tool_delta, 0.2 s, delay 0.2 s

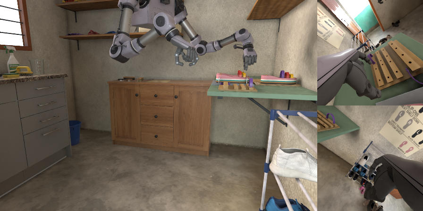R 125 33 969, 0 100 0, 95 0 -30, 12, tips 15 27 108, 23 65 110, 5 44 74, -11 40 66, -27 38 59. L 587 61 1421, 1 100 -2, 18 1 98, 54, tips 15 1 124, 25 -93 126, 5 -43 74, -11 -40 66, -27 -37 59. Base. Camera 1049, 0 22 98, 100 0 0

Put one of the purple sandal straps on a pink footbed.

R500500500500500500501t500500500i500500500m500500500r500500500l500500500 L491406502498514501499t500500500i501500500m500500500r500500500l500500499 B500500500
